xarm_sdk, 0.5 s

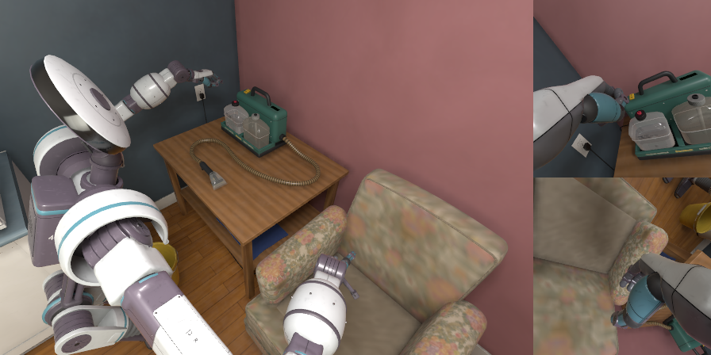R 701 -467 850, 95 10 -30, -32 40 -86, 62, tips 21 17 154, 29 99 155, 6 100 155. L 810 657 1072, 37 4 -93, -88 -29 -37, 0, tips 49 -101 108, 31 -133 152, 8 -50 80. Base. Camera 121 -728 1797, 45 58 -68, 79 -61 0
right.set_servo_cartesian([701.3, -466.7, 850.3, -109.5, 24.3, -92.6])
right.set_gripper_position(445)
right.move_thumb(20.8, 16.7, 153.7)
right.move_index(29.3, 99.1, 155.2)
right.move_middle(5.7, 99.6, 154.7)
left.set_servo_cartesian([810.4, 657.3, 1072.2, -158.4, -4.1, -73.3])
left.set_gripper_position(0)
left.move_thumb(49.3, -100.9, 107.8)
left.move_index(30.8, -133.1, 152.2)
left.move_middle(7.5, -49.7, 79.9)
base.move(0.0, 0.0, 0.0)

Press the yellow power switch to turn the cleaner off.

right.set_servo_cartesian([701.3, -466.8, 850.4, -109.5, 24.3, -92.6])
right.set_gripper_position(447)
right.move_thumb(20.9, 16.8, 153.7)
right.move_index(29.3, 99.5, 155.2)
right.move_middle(5.9, 100.0, 154.3)
left.set_servo_cartesian([758.4, 623.8, 1072.5, -158.5, -4.1, -73.3])
left.set_gripper_position(490)
left.move_thumb(26.6, -12.0, 153.6)
left.move_index(30.1, -108.5, 154.9)
left.move_middle(5.6, -99.1, 152.4)
base.move(0.0, -0.1, 0.0)
